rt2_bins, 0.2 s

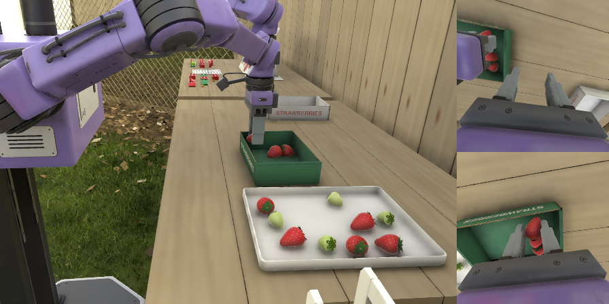R 531 -24 57, 0 0 -100, 0 100 0, 31. L 562 99 142, 0 0 -100, 0 100 0, 50. Camera 341 -865 364, 13 92 -38, 99 -13 3

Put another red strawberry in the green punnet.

0 128 128 115 128 128 128 173 128 128 128 128 128 128 120
